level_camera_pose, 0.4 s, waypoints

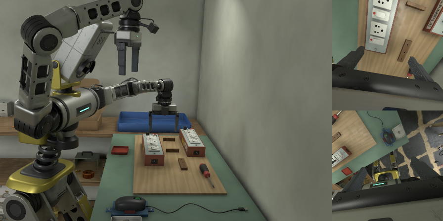R -115 98 1026, 0 100 0, -22 0 -98, 110. L 6 412 1460, 0 100 0, 99 0 11, 110. Base. Camera 1390, 1 22 98, 100 -5 0
R471525507500600500478500402110 L501603615500600500599500511110 B500500500

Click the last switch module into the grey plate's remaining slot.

done
